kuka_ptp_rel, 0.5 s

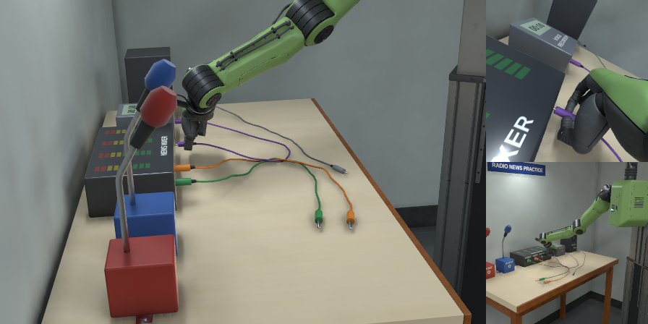R joints 18 41 45 -91 130, 317 -637 835, 0 -19 -98, -86 -50 10, 0, tips 18 35 106, 19 55 108, 7 45 63, -10 43 56. Torso joints 810. Base. Camera 1478 130 1361, -82 -44 -38, -46 89 -3

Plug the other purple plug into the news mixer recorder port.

GRIP(0.3)
SET_thumb({thumb_x 1.8, thumb_y 8.5, thumb_z -8.4})
SET_index({index_x 2.9, index_y -7.2, index_z -9.4})
